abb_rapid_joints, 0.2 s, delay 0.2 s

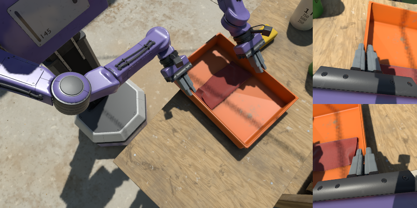R joints 71 -18 72 71 -11 107 76, 500 167 929, 81 -10 -58, -12 -99 0, 8. L joints 84 70 64 92 16 16 71, 636 408 928, 81 -10 -58, -13 -99 0, 8. Torso joints 835. Camera 654 -139 1683, -26 23 -94, 74 67 -4
T_ROB_R: MoveAbsJ [71.4,-17.6,71.8,71.1,-10.7,107.3,75.8], vmax, fine, tool0;
T_ROB_R: g_MoveTo 8.2;
T_ROB_L: MoveAbsJ [84.2,70.3,64.3,91.6,16.1,15.8,71.0], vmax, fine, tool0;
T_ROB_L: g_MoveTo 8.2;
Set_torso [835.0];

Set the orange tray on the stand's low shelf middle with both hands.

T_ROB_R: MoveAbsJ [77.6,-2.3,69.2,94.5,-13.1,110.5,78.1], vmax, fine, tool0;
T_ROB_R: g_MoveTo 0.1;
T_ROB_L: MoveAbsJ [81.1,71.8,69.2,106.2,2.0,35.5,75.9], vmax, fine, tool0;
T_ROB_L: g_MoveTo 0.0;
